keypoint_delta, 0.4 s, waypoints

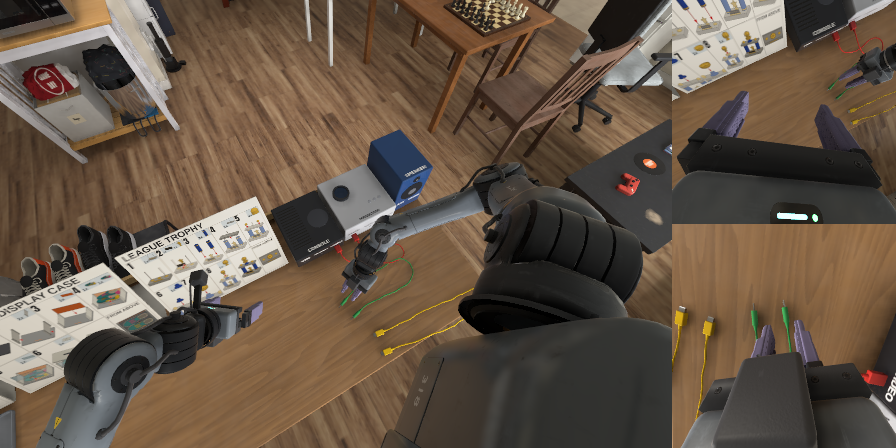R 47 906 194, -27 91 -32, -76 0 65, 31. L -229 644 106, 11 90 41, 99 -7 -12, 94. Base. Camera 981, 0 90 44, 100 0 0

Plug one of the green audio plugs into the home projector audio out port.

R491538491495500505505500498 L500500500 B500500500
